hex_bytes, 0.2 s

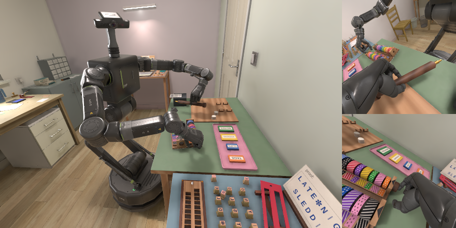R 83 505 618, -2 96 26, 100 0 7, 18, tips 15 24 124, 15 70 125, 7 43 74, -10 40 66, -21 39 59. L 128 456 1030, -20 97 13, 54 0 84, 11, tips 16 -28 124, 15 -63 125, 7 -46 62, -10 -43 56, -22 -42 51. Base. Camera 547, -3 46 89, 100 6 0

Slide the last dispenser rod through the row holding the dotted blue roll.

800800800800800800CEC80080080080080080080080080080080080080080080087174781C78F7FC9C6FFF7EE80C801800800800800800800800800800800800800800800800
